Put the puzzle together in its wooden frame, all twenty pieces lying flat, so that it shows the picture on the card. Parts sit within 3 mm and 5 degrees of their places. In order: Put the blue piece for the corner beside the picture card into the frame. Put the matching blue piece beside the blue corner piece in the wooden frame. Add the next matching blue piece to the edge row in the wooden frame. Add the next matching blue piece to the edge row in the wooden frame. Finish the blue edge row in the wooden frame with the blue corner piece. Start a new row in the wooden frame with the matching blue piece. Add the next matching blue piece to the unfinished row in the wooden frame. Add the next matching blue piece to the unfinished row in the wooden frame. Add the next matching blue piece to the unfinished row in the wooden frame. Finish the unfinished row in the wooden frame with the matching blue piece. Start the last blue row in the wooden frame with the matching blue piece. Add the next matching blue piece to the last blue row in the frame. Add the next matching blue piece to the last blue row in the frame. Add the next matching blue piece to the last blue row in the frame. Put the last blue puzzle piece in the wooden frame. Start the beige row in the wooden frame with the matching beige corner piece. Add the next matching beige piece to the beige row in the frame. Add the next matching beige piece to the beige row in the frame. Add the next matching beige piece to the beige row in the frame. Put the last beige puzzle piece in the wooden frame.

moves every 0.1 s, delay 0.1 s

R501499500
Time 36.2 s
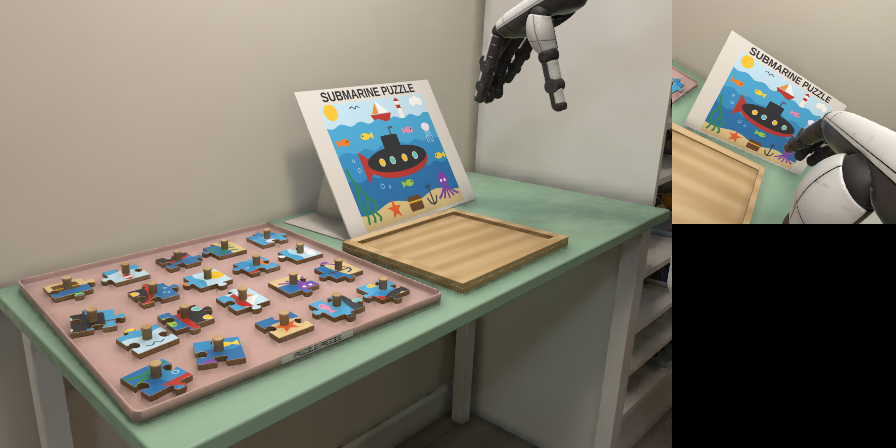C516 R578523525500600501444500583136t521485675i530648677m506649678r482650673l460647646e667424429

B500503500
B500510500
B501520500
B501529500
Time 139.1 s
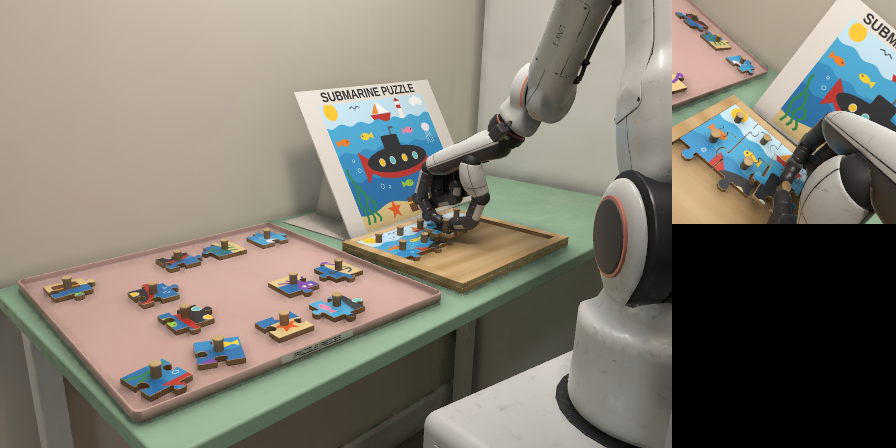C516 R549582520496600501423496563000t525551654i526580656m510564589r485561579l469559572e577458419

R499503499
R500503499
R501504500
R500504500
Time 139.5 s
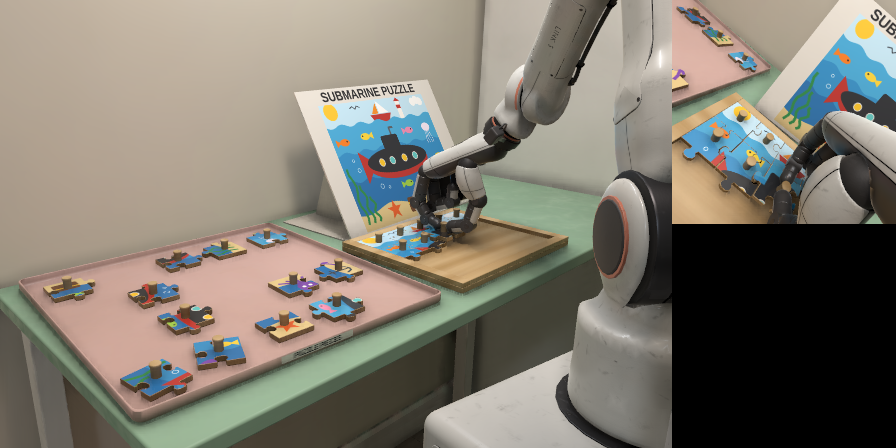C516 R549583520498600501422497563000t525551654i526580656m510564589r485561579l469559572e577458419

R500504499
R500504499
R500499499
hold
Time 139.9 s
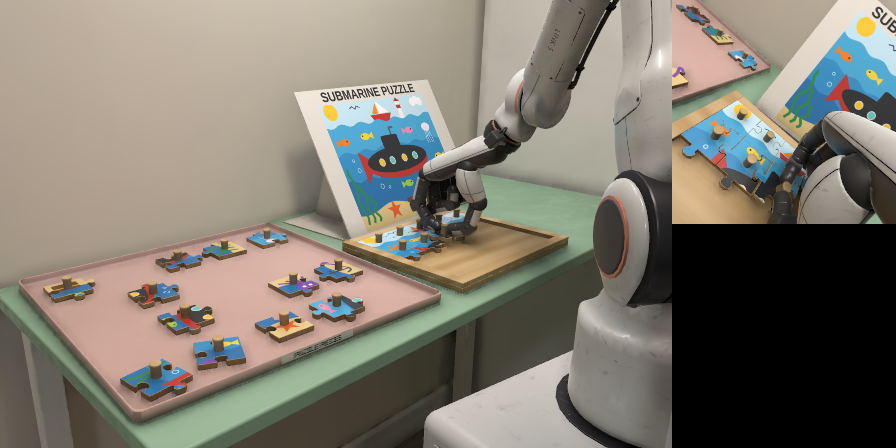C516 R549584520497600502422497563000t524550654i526579655m510564589r485561579l469559572e577459420

hold
hold
hold
hold
R500496499
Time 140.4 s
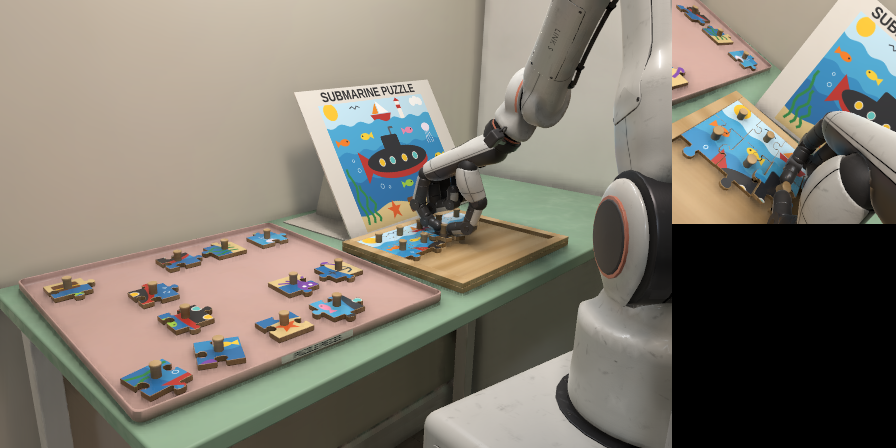C516 R549584520498600501422497563000t524550654i526580656m510564589r485561579l469559572e577458420

R500493499501500499500
R499493499502499498500
R499496499502499498500
hold
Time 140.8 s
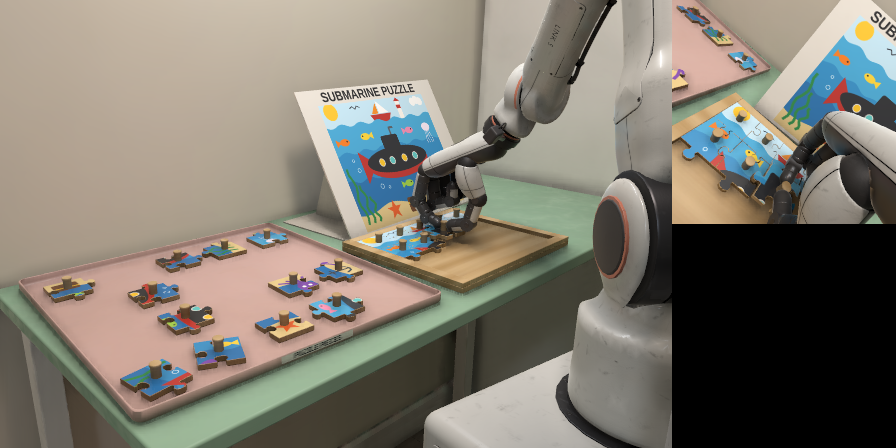C516 R548582520499600503422497562000t525550654i526580656m510564589r485561579l469559572e576457418

R500499499501499499500
hold
hold
R500499499500501500500
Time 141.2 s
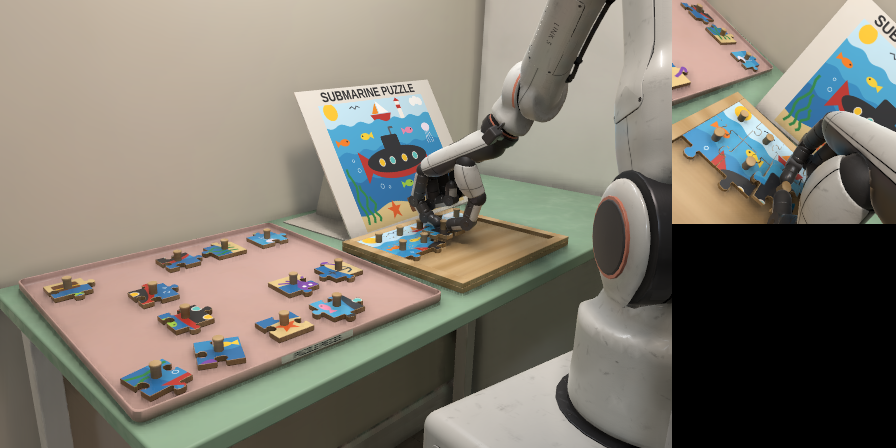C516 R548582520500600504421498562000t525550654i526580656m510564589r485561579l469559572e576457417

R501500500501502500500
R501501500501502501500
R501502499
R500503499
